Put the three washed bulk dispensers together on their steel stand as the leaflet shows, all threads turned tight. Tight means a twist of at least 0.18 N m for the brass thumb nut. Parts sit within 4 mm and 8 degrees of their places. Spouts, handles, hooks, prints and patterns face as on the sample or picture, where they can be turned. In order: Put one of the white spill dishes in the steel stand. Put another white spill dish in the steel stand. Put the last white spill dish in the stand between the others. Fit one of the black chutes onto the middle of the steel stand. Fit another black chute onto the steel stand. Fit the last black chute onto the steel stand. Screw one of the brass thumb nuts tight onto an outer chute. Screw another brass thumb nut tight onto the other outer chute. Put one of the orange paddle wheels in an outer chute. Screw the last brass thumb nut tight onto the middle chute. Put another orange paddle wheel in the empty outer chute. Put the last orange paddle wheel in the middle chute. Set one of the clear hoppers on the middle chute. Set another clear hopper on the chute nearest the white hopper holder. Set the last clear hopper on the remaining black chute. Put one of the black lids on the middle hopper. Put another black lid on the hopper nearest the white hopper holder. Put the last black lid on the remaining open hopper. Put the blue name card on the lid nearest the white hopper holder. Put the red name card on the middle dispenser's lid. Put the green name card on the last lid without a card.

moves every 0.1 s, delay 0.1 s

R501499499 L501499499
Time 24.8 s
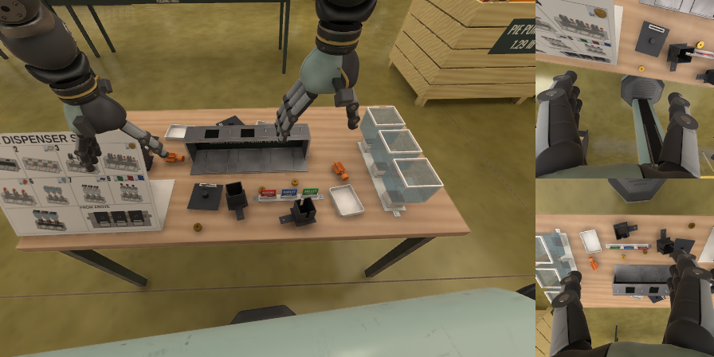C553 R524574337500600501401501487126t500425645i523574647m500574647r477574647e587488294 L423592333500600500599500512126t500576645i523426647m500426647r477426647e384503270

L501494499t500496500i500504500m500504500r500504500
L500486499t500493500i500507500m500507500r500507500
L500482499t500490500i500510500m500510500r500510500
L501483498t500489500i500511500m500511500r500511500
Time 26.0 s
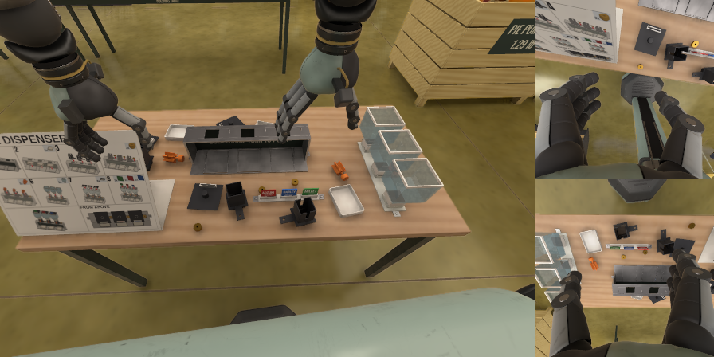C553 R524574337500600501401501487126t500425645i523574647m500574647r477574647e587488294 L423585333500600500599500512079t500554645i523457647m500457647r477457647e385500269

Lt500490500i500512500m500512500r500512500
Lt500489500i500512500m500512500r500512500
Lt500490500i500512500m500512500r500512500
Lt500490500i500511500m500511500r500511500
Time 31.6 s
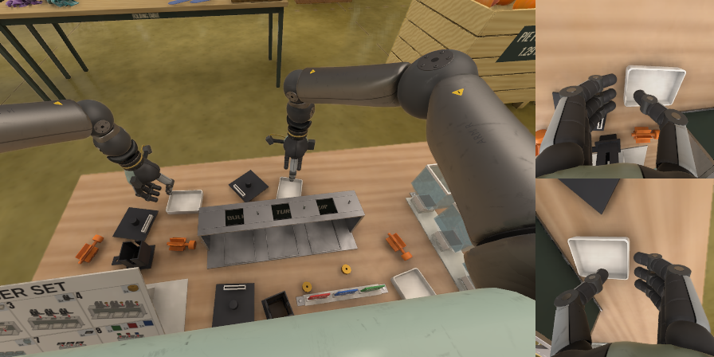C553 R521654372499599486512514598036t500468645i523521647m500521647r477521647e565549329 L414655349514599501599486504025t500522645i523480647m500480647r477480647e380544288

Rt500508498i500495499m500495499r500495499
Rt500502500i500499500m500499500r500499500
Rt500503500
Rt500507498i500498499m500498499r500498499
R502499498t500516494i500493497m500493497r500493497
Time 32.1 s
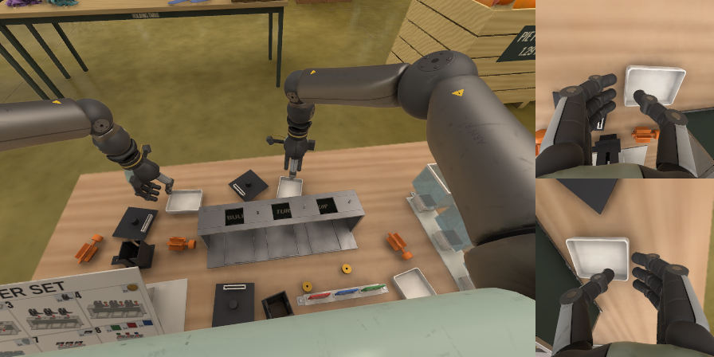C553 R522654372499599487512513598026t500475645i523519647m500519647r477519647e566549329 L414654349514599501599486504025t500522645i523480647m500480647r477480647e380544288

R502498498t500502500i500501500m500501500r500501500
Ri500503501m500503501r500503501
hold
Rt500496502
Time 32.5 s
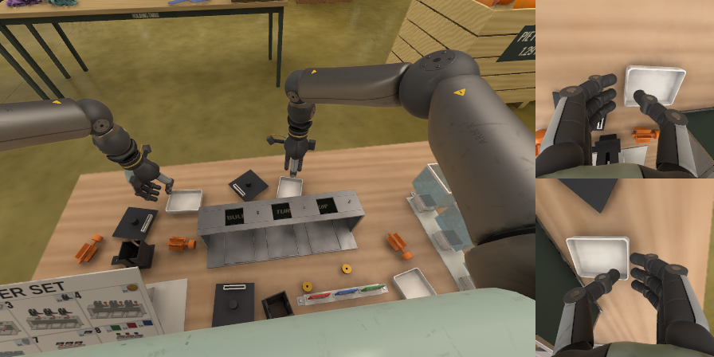C553 R522653372499599487512513598018t500482643i523518646m500518646r477518646e566549329 L414654349514599501599486504025t500522645i523480647m500480647r477480647e380544288

hold
R501503499500502500500t500502500i500497500m500497500r500497500 L502502499t500497500i500503500m500503500r500503500
R500509500500504500500t500505500i500495500m500495500r500495500 L504508499t500495500i500505500m500505500r500505500
R500514501500504501500 L505513499
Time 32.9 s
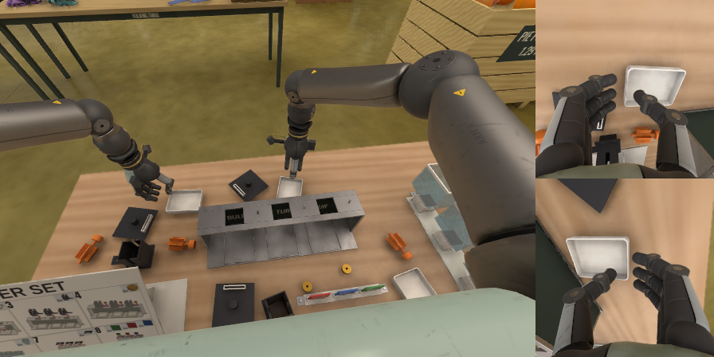C553 R522654372499599487513513598023t500479645i523520647m500520647r477520647e566550329 L414655349514599501599486504024t500522645i523480647m500480647r477480647e380544288

R500517501500503501500t500505500i500495500m500495500r500495500 L504516500t500495500i500505500m500505500r500505500
R501516500501502500500t500505500i500495500m500495500r500495500 L503516499t500495500i500505500m500505500r500505500
R501513499t500505500i500495500m500495500r500495500e494515501 L502512499t500495500i500505500m500505500r500505500
R501508499t500505500i500495500m500495500r500495500e496514499 L501507498t500495500i500505500m500505500r500505500
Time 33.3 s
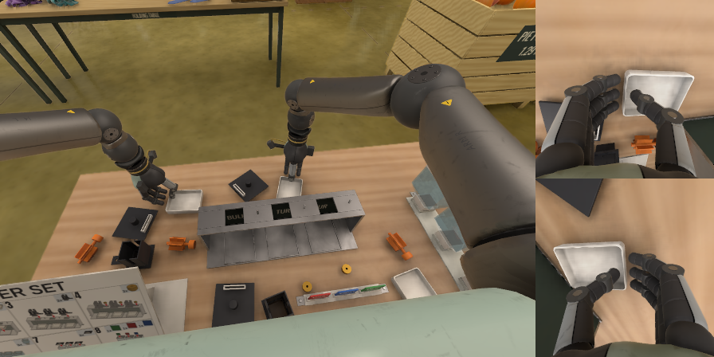C553 R522661373498599487517513598012t500484645i523514647m500514647r477514647e565555329 L415661349514599500599486504013t500517645i523486647m500486647r477486647e382548290

Rt500505500i500495500m500495500r500495500 L500502499t500495500i500505500m500505500r500505500
Rt500499500i500495500m500495500r500495500 Lt500495500i500505500m500505500r500505500
Ri500495500m500495500r500495500 Lt500495500i500505500m500505500r500505500
Rt500503499i500499499m500499499r500499499 Lt500495500i500505500m500505500r500505500
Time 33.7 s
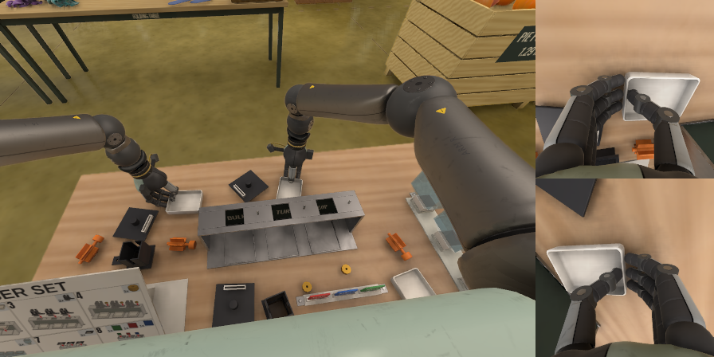C553 R522664373498599487517513598002t500488645i523508647m500508647r477508647e565559329 L415664349514599500599486504003t500511645i523491647m500491647r477491647e382550291

Rt500509497i500498498m500498498r500498498 Lt500496498i500502499m500502499r500502499
Rt500514494i500496497m500496497r500496497 Lt500491495i500504497m500504497r500504497
R501496499500498500500i500495497m500495497r500495497 L501494498500498500500t500487493i500506496m500506496r500506496
R501490499500494500500t500510495i500494497m500494497r500494497 L501483497500494500500t500488494
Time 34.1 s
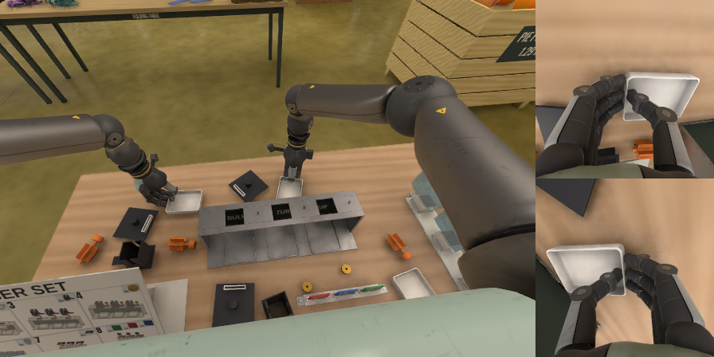C553 R522664373498599487518513598000t500490644i523507646m500507646r477507646e565559329 L415664349514599501599486504000t500510645i523493647m500493647r477493647e382550290

R500487498500486500500t500510496 L500478491500485500500t500488494r500507497
R501488497500476500500i500494498m500494498r500494498 L499480480500475500500m500507498
R501490496500469500500 L499487474500471500500i500506498
R502492496500467500500 L499492473500474500500
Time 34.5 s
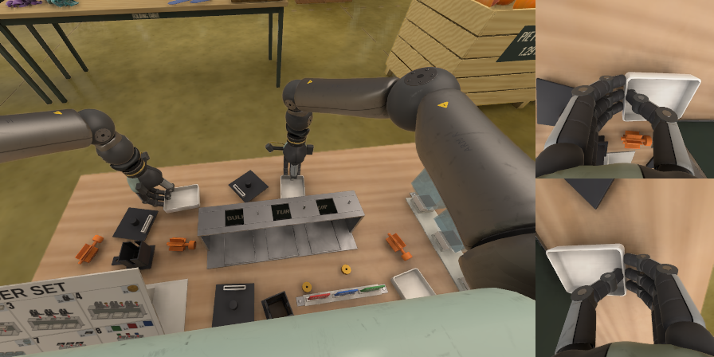C553 R522660373501599487496513599000t500490644i523507646m500507646r477507646e563555329 L415657345513599504595486527000t500509644i523493646m500493646r477493646e376547284

R502493496500465501500e488486500 L499495479500482500500
R503494496499465501500e490487500 L500497490500492500500
R504494496500465500500e495491500
R504497494500465500500e500495500
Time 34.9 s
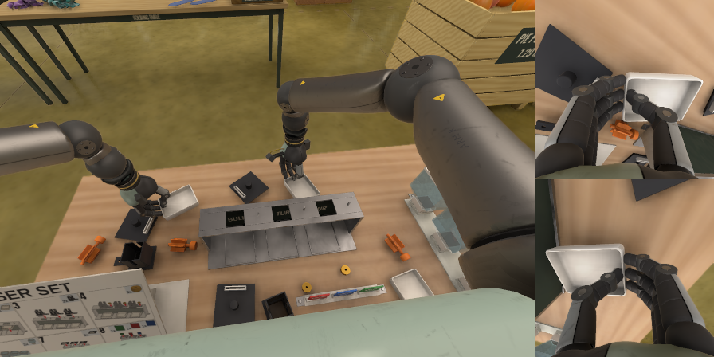C553 R523658372507599489447513584000t500490644i523507646m500507646r477507646e560550330 L414656338512599508585486551000t500509644i523493646m500493647r477493646e371548277

R503494496500465500500e500495500
R503496495500465500500e501497500
R503497494500465500500
R504497495500466500500e506497500
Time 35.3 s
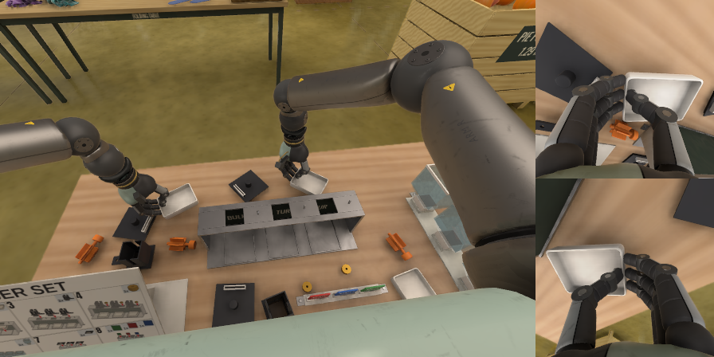C553 R524655370512599494412514545000t500490644i523507646m500507646r477507646e562546329 L414655337512599507585486551000t500509644i523493646m500493647r477493646e370547277

R504498495500466500500e509497499
R504498495500465501500e509500499 Le502499503
R504498495500465500500e509498499
R503497496500465500500e505493499
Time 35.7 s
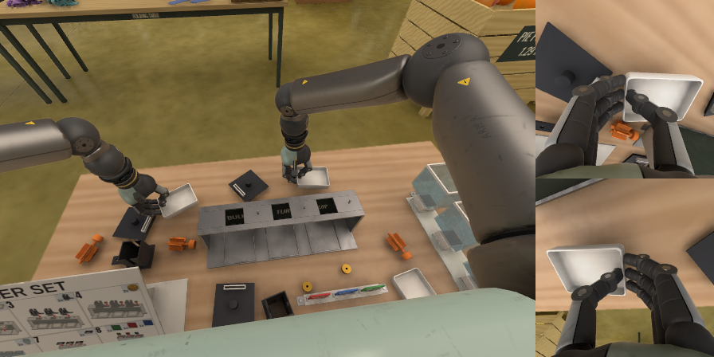C553 R525655368513599501401513495000t500490644i523507646m500507646r477507646e566544329 L414655337512599507585486551000t500509644i523493646m500493647r477493646e371547277

R503498495500465500500
R504498495500465500500e512497498
R504498496500465501500e514499498
R504499495500465501500e514501498
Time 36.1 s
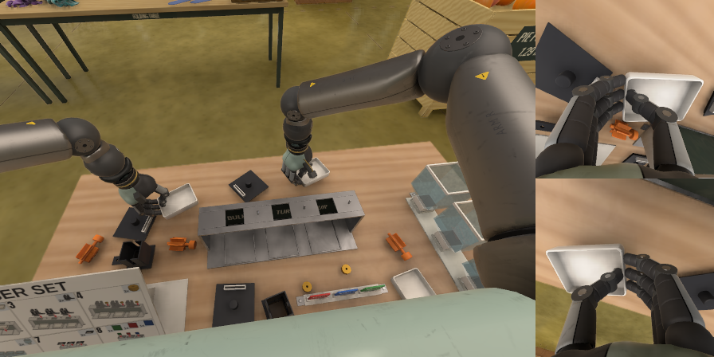C553 R526654367512599508418514445000t500490644i523507646m500507646r477507646e570541328 L415655337512599507585486551000t500509644i523493646m500493647r477493646e371547277

R503498496500465501500e513502498
R504499496500465500500
R503498496501465500500e513499497
R503498495501466500500e516501496
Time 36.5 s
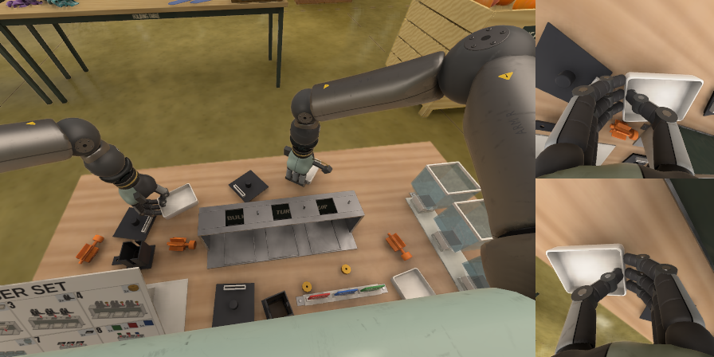C553 R527654366506599512457513411000t500490644i523507646m500507646r477507646e577540327 L414655337512599507585486551000t500509644i523493646m500493647r477493646e371547277

R504498495500465501500e515501496
R504498496500465501500e516505496
R504498496500465500500e518513496
R504499496500465500500
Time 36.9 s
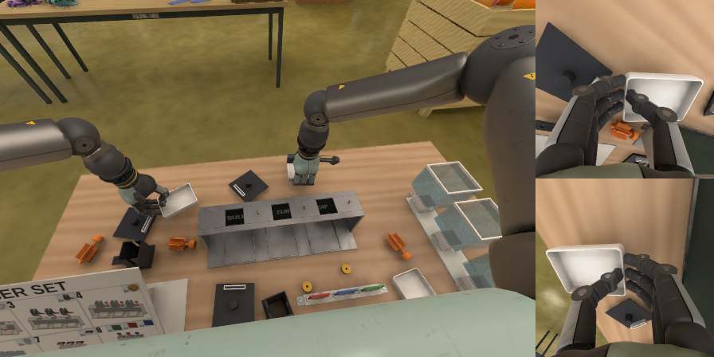C553 R528654364499599513508513401000t500490644i523507646m500507646r477507646e584541325 L414655337512599507585486551000t500509644i523493646m500493647r477493646e371547277

R504499495501465501500
R504498495501465501500
R505498495500464500500 Li500507497m500507497r500506498
R504499495500465500500e508501497
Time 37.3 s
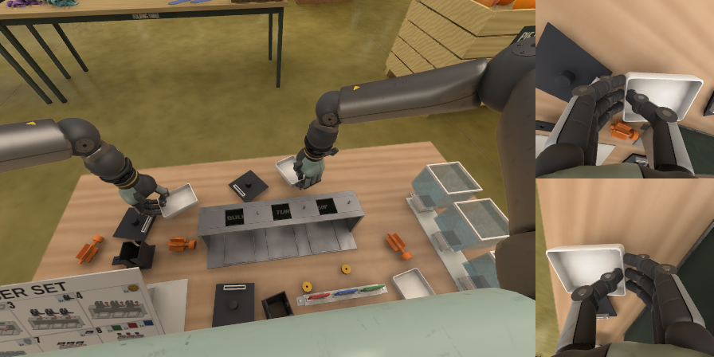C553 R530654362492599511557514419000t500490644i523507646m500507646r477507646e590542323 L414655337512599507585486551000t500509644i523493646m500493647r477493646e371547277

R505499495500466501500e508503497
R505499494500465501500e504499498
R505498495501465500500e503503499
R506498493501465500500e503504499
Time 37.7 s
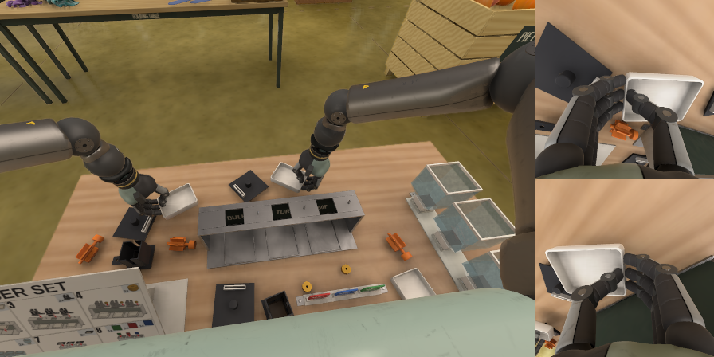C553 R531653360487599505590514459000t500490644i523507646m500507646r477507646e593541321 L414655337512599507585486551000t500509644i523493646m500493647r477493646e370547277

R506498493500467501500
R505498494500471501500e500501500
R503499496500480500500e502504500
R502499497500491500500e499506501
